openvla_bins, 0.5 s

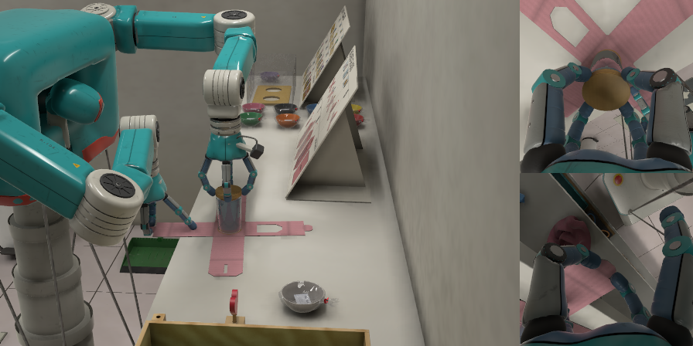R -226 118 1383, 4 92 39, 0 -39 92, 20, tips 0 -17 112, 75 0 122, 0 16 112, -88 0 115. L -63 34 1348, 2 92 39, 0 39 -92, 48, tips 0 31 123, 31 0 123, 0 -31 123, -31 0 123. Base. Camera 640, -1 -92 -39

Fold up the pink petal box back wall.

128 128 128 128 128 128 12 128 128 128 128 128 128 128 128 128 128 128 128 128 133 130 128 128 128 134 128 145 132 152 128 132 128 110 132 104 128 132 128 128 128
